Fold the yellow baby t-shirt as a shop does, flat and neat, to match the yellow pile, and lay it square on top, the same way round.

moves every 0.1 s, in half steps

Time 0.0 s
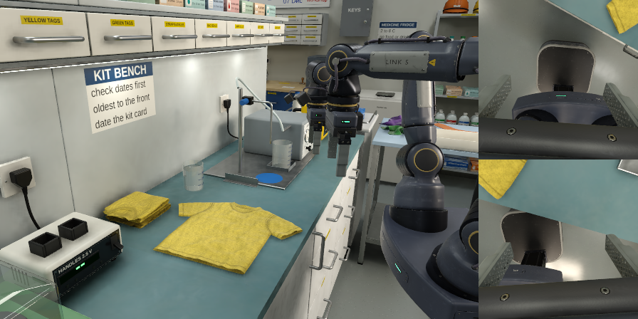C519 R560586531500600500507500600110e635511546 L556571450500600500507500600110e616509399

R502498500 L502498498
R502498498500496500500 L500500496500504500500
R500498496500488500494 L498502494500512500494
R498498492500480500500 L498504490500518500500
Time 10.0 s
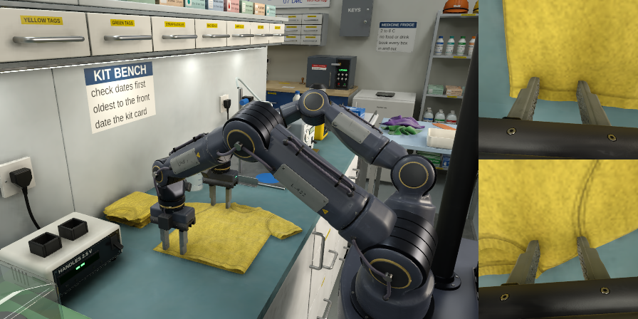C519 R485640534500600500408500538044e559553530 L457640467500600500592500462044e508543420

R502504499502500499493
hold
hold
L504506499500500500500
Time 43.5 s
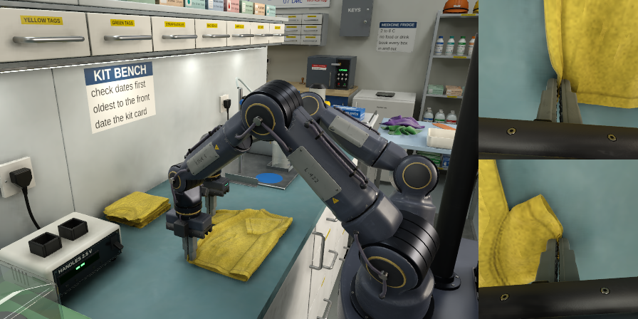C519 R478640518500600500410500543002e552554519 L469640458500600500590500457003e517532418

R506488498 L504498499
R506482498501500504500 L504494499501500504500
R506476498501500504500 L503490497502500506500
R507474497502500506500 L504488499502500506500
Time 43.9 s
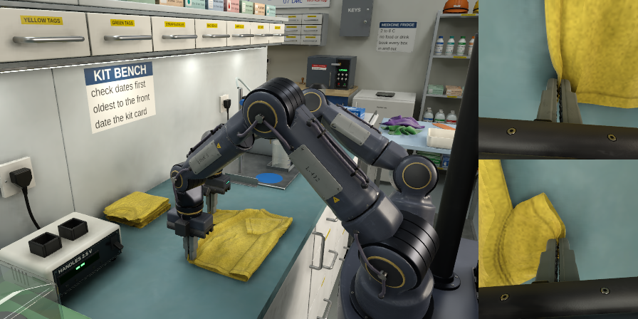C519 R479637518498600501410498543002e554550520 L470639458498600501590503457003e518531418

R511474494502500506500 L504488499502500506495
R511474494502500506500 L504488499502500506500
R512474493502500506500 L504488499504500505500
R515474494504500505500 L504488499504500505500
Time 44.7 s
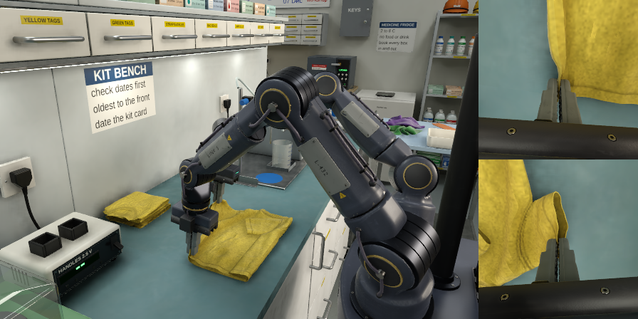C519 R484626516489599505410488543002e563538519 L471635458489599505590512457002e523526415

R529470485505500509500 L507488497505500509500
R534470483506500511500 L509490496505500509500
R536470482504500511500 L511492494504500511500
R540472481504500511500 L511490494504500511500
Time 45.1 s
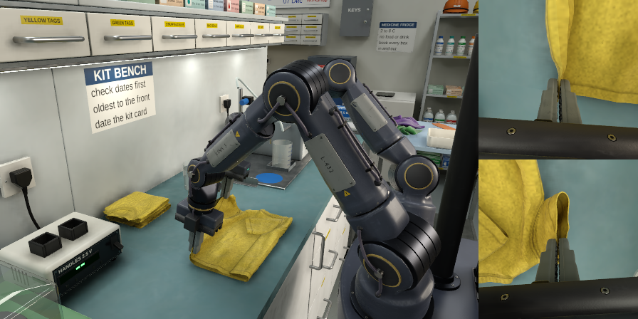C519 R490620512482598509412480542002e572529518 L472633457482598509588520458002e527522413

R540476481505500509500 L511492496506500511500
R539482479505500509500 L511494496506500511500
R537488480504500511500 L511496496504500511500
R538494481504500511500 L511496494504500511500
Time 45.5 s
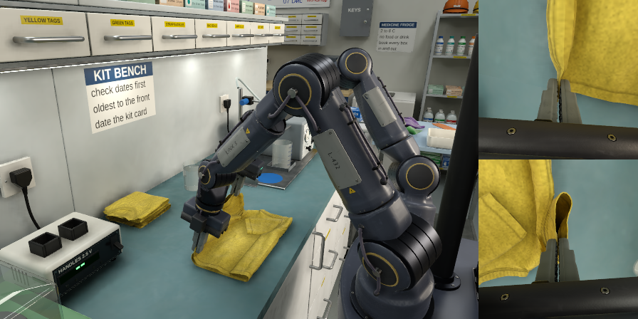C519 R498616508475596512413472541002e581522515 L474632456475596512587528459002e531520412

R538500481504500511500 L511498494504500511500
R536508482506500511500 L509500495504500511500
R535512480506500511500 L511502494506500511500
R535516480506500511500 L511502494506500511500
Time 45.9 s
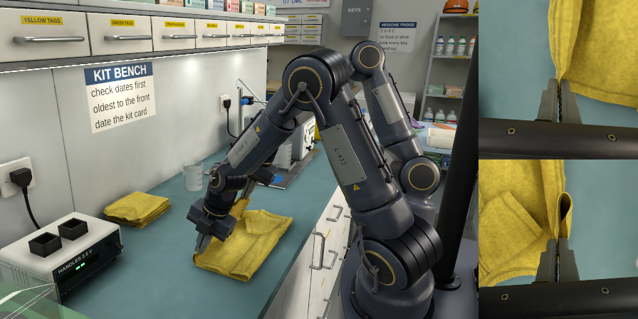C519 R506618504467593516416463540002e587517512 L476632455467593516584536460002e535518413

R536518482504500511500 L509502495504500511500
R534520483504500509500 L509502496504500511500
R532520484504500509500 L509504496506500511500
R529518485505500509500 L509504496506500511500
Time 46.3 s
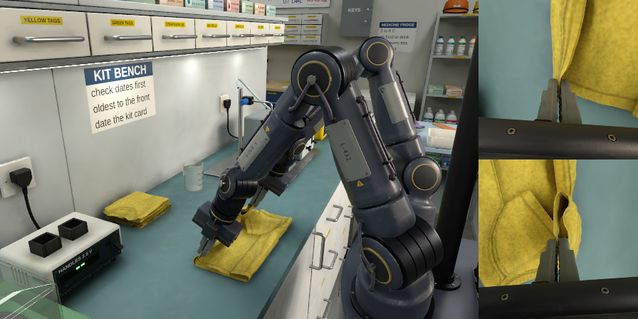C519 R513622501460590519419456539002e590515507 L478633454460590519581544461002e539516416

R527518486505500509500 L507504495504500509500
R527520488505500509500 L507504495504500509500
R526520488504500509500 L506502498504500509500
R522520490504500509500 L506504498503500507500
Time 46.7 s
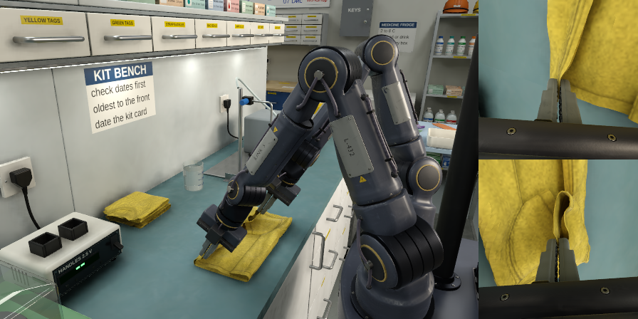C519 R518626498455586522422450537002e590513500 L479634453454586522578551463002e543516422

R520520490503500507500 L506504498503500507500
R518522491505502507500 L505504496503500507500
R518522491505502507500 L506504498505500507500
R516520492504500505500 L506504498504500505500
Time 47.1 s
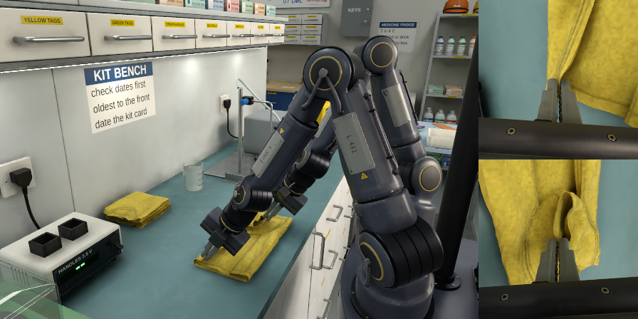C519 R522631496451583524425445536002e586514495 L480635453450583524575555464002e545517427

R514520492502500506500e479508491 L506504498502500506500
R511518496502500506500e478508493 L504502499502500506500
R511516494502500506500 L503502497502500506500
hold
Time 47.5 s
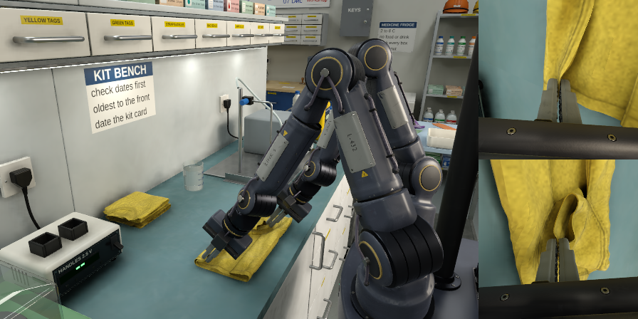C519 R524635495448581526427442535002e582515494 L480636453447581525573558465002e547519431

hold
R502498499
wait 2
R506498498501500502500 L506500498501500502500
R511498494501500504500 L511500496501500504500
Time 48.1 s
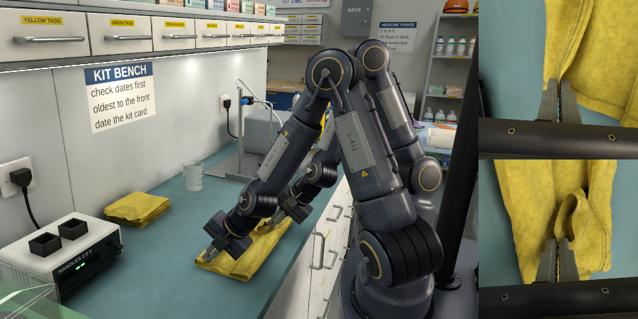C519 R524635495447581526427441535002e582516494 L481636452447581525573559465002e547519432

R512498493502500506500 L514502492502500506500
R511498494502500506500 L512500493
R507500497 L507500495501500504500
R504498499500500500512 L504498499501500502512
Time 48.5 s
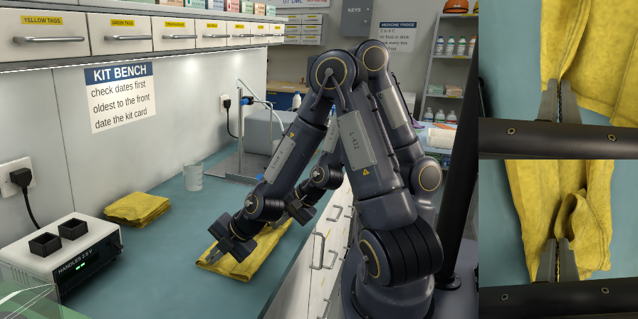C519 R526635494445579527429438534002e581516494 L483636451445579526571561466002e550520435

R504496499500500500500
R503492497500500500526 L504494499500500500526
R505492496 L506492498
R506490498 L505490496
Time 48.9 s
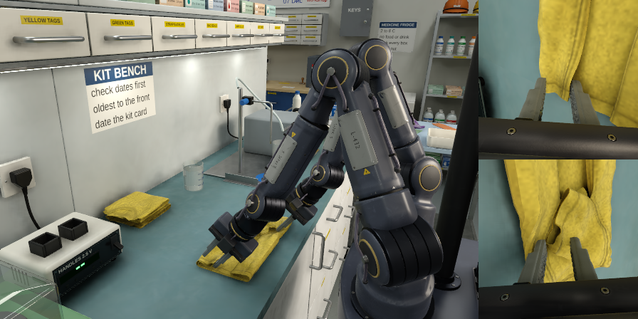C519 R527634493445579527429439534028e583515494 L483636451444579526571561466028e551519434

L505492496
R504496499
hold
R502498499
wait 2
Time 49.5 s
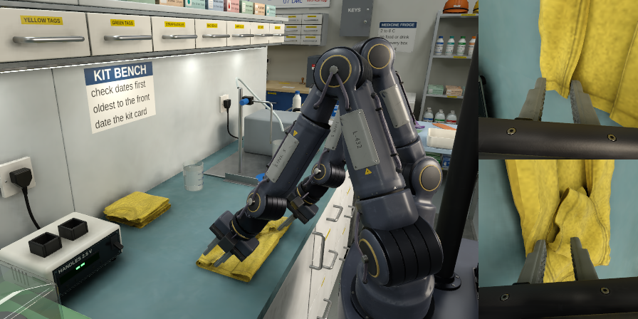C519 R527634493445579527429439534028e584515494 L484635451444579526571561466028e551518434

R505494496 L508492499499500498500
R508488493499500498500 L514488497
R512484491499500496500 L517484494499500496500
R514482492498500494503 L518484491499500496503
